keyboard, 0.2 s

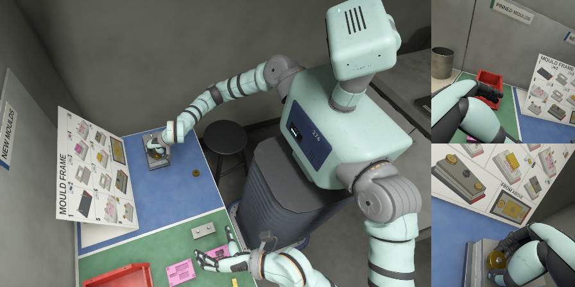R -203 819 530, 2 100 0, -95 1 30, 20, tips 11 23 104, 21 56 106, 5 55 105. L 21 653 159, -49 44 75, 79 -15 60, 81, tips 13 10 103, 18 -89 104, 3 -89 105. Base. Camera 1682, 4 81 59, 100 -4 0

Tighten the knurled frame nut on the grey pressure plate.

R> a2 r1 s1 e23 j1 x15
